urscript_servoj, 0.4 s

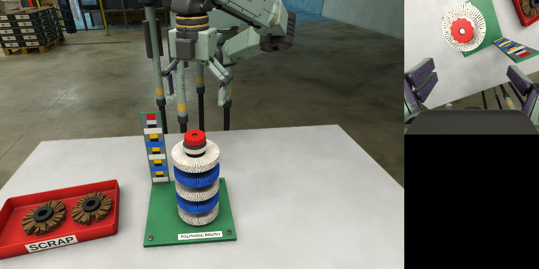R joints 6 112 71 73 73 113 153, 610 -389 325, 1 0 -100, -85 -52 0, 120. Torso joints 617. Base. Camera 1049 -675 563, -69 47 -54, 58 82 -3
servoj([0.0963, 1.9520, 1.2445, 1.2776, 1.2800, 1.9718, 2.6670])
rq_move(0)
set_torso([0.617])
set_base([0.000, 0.000, 0.0000])

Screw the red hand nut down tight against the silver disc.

servoj([-0.0367, 1.9406, 1.1573, 1.5400, 1.1807, 1.9688, 2.5013])
set_base([0.000, 0.000, -0.0002])
